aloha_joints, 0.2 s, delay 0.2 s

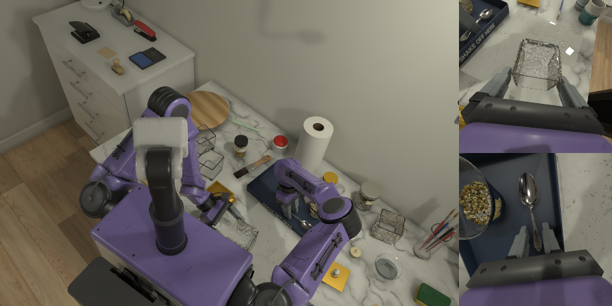R joints 98 12 51 75 -52 -87 4, 537 -129 780, -6 -28 -96, -98 20 0, 30. L joints 128 -4 16 131 125 -48 6, 329 -3 821, 5 -76 -64, -100 -6 0, 94. Torso joints 714. Base. Camera -202 -275 1954, 55 32 -77, 55 -83 5
[2.240, -0.079, 0.279, 2.280, 2.174, -0.841, 0.103, 1.00, 1.710, 0.217, 0.897, 1.304, -0.902, -1.514, 0.063, 0.31, 0.714, 0.000, 0.000, 0.000]

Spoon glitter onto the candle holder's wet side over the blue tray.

[2.241, -0.078, 0.279, 2.280, 2.175, -0.841, 0.103, 0.61, 1.707, 0.213, 0.897, 1.298, -0.902, -1.513, 0.062, 0.05, 0.713, 0.000, 0.000, 0.000]
